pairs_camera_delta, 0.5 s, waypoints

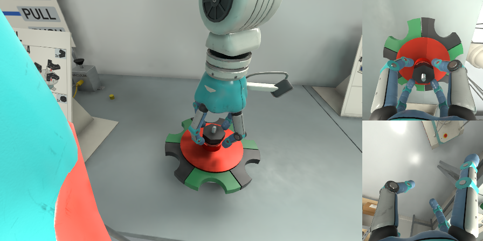R 409 313 -57, 1 75 67, 51 -58 64, 46, tips 0 -29 123, 93 0 111, 0 29 123, -96 0 109. L 65 22 319, 0 75 67, 59 54 -60, 52, tips 0 33 123, 32 0 124, 0 -32 123, -32 0 123. Base. Head 50 42. Camera 340, 0 -75 -66

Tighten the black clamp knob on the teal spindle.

R: position x=+0 y=+1 z=+0 grip=-1 thumb thumb_x=+0 thumb_y=+0 thumb_z=+0 index index_x=+3 index_y=+0 index_z=-3 middle middle_x=+0 middle_y=+0 middle_z=+0 ring ring_x=+0 ring_y=+0 ring_z=+0 | L: position x=+0 y=+0 z=+0 rotation rx=+0.2 ry=-45.3 rz=-40.2 grip=-1 thumb thumb_x=+0 thumb_y=-1 thumb_z=+0 index index_x=+0 index_y=+0 index_z=+0 middle middle_x=+0 middle_y=+0 middle_z=+0 ring ring_x=+1 ring_y=+0 ring_z=+0 | base forward=+0 left=+0 turn_left=+0.0
